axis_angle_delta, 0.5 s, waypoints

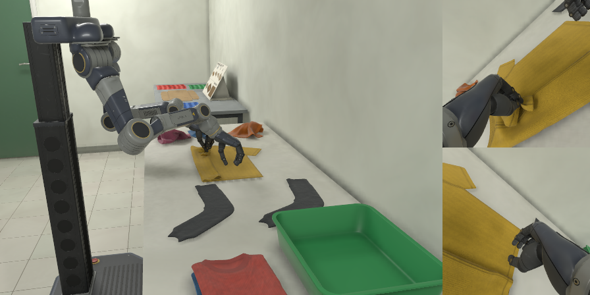R 557 -159 860, 4 -1 -100, 100 -1 4, 23, tips 15 28 124, 21 66 125, 4 66 125, -13 66 122, -28 69 109. L 493 93 836, 9 0 -100, -99 6 -9, 0, tips 13 -47 123, 22 -49 125, 2 -51 125, -13 -47 122, -27 -48 109. Base. Camera 276 -1543 1377, 16 94 -31, 98 -18 -1

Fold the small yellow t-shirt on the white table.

right position: 0.0 0.1 0.0; rotation: 0.50 0.85 -0.17 0.7; thumb: 0.0 -0.1 -0.1; index: 0.0 0.0 0.0; middle: 0.0 0.1 0.0; ring: 0.0 0.0 0.0; little: 0.0 0.0 0.0
left position: 2.8 -0.1 1.2; rotation: 0.09 0.56 -0.82 7.9; thumb: 0.8 -3.7 -2.3; index: -0.5 2.4 -1.3; middle: 0.3 1.2 -0.7; ring: 0.0 0.0 0.0; little: 0.0 0.0 0.0
base: 0.0 0.0 0.0
